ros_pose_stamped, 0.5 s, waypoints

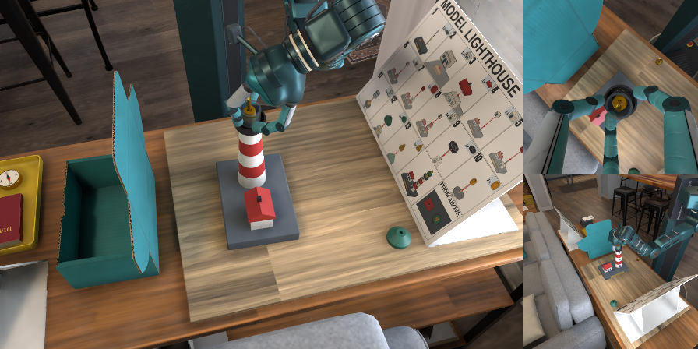R 162 -517 232, -41 -1 -91, 67 67 -31, 40, tips 0 -20 152, 40 23 153, -15 9 150. Base. Camera 344 -1026 792, -18 57 -80, 96 29 -1
pose: {position: {x: 0.1617, y: -0.5166, z: 0.2322}, orientation: {x: -0.394, y: -0.895, z: 0.091, w: 0.190}}
gripper: {position: 0.0395}
thumb: {thumb_x: 0.0000, thumb_y: -0.0198, thumb_z: 0.1520}
index: {index_x: 0.0404, index_y: 0.0233, index_z: 0.1532}
middle: {middle_x: -0.0153, middle_y: 0.0089, middle_z: 0.1499}
base: {forward: 0.0000, left: 0.0000, turn_left: 0.000}

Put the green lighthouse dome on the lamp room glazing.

pose: {position: {x: 0.1792, y: -0.5206, z: 0.2657}, orientation: {x: -0.394, y: -0.895, z: 0.091, w: 0.190}}
gripper: {position: 0.0418}
thumb: {thumb_x: 0.0000, thumb_y: -0.0191, thumb_z: 0.1520}
index: {index_x: 0.0407, index_y: 0.0240, index_z: 0.1536}
middle: {middle_x: -0.0174, middle_y: 0.0096, middle_z: 0.1526}
base: {forward: -0.0001, left: 0.0000, turn_left: 0.000}
